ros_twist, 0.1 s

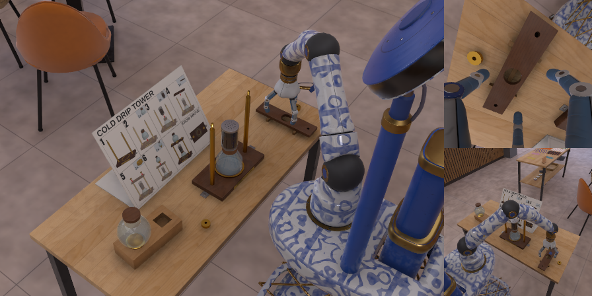R 421 -377 69, -1 0 -100, 7 100 0, 108, tips 0 -62 146, 54 31 147, -54 31 147. Base. Camera -211 1041 1435, 38 -59 -71, -84 -55 1

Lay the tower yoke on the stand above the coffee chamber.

twist: {linear: {x: -0.009, y: -0.005, z: -0.094}, angular: {x: 0.01, y: 0.01, z: 0.10}}
gripper: {position: 0.105}
thumb: {thumb_x: 0.000, thumb_y: 0.032, thumb_z: 0.000}
index: {index_x: -0.023, index_y: -0.011, index_z: 0.000}
middle: {middle_x: 0.018, middle_y: -0.015, middle_z: 0.001}
cmd_vel: {linear: {x: 0.000, y: 0.000}, angular: {z: 0.00}}
